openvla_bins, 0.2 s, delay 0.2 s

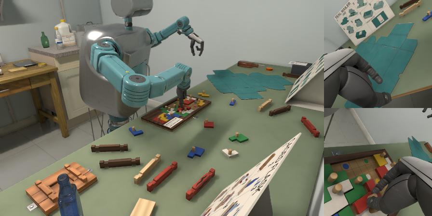R 100 -21 1144, 3 91 42, 24 -41 88, 1, tips 15 35 125, 16 57 126, 7 44 68. L 234 -362 1512, 3 90 43, -95 -12 30, 12, tips 15 -27 125, 15 -66 126, 6 -44 74. Base. Camera 1310, -3 -90 -43

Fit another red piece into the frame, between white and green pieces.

128 131 130 128 128 128 0 128 128 128 128 128 128 128 128 128 128 128 128 128 128 128 34 128 128 128 128 128 128 128 128 128 128 128 128
